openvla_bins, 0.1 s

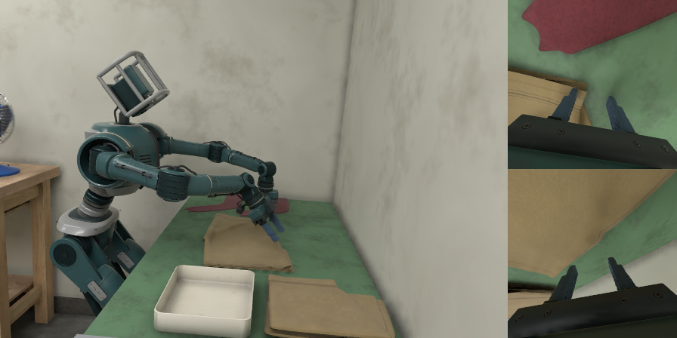R 81 220 1376, 56 82 10, 34 -34 88, 57. L 38 205 1692, -8 98 19, 100 8 -3, 54. Base. Camera 551, 7 -98 -20

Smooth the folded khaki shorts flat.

124 128 133 124 119 126 131 128 128 128 128 128 128 124 128 128 128
